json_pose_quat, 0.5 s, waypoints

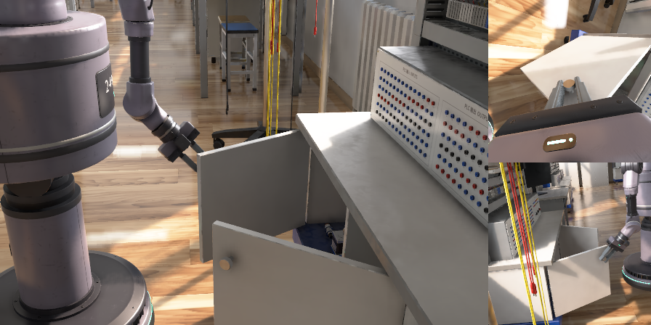R 372 285 447, 67 -3 -74, 69 38 61, 26. Camera 324 -1034 1046, 10 91 -40, 99 -11 1
{"arm": {"position": [0.372, 0.285, 0.447], "rotation": [0.307, 0.525, 0.771, 0.188], "gripper": 0.026}}

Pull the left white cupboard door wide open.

{"arm": {"position": [0.343, 0.400, 0.446], "rotation": [0.278, 0.625, 0.694, 0.223], "gripper": 0.000}}
